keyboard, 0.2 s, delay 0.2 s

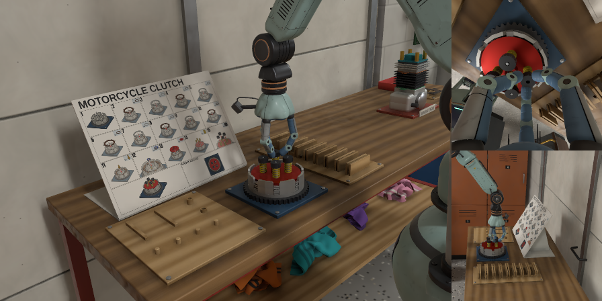R 101 390 968, 0 100 0, 58 0 82, 18, tips 0 -15 147, 16 9 146, -15 8 146. Base. Camera 1334, -2 37 93, 100 6 0

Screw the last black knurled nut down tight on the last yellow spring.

> e24 x15
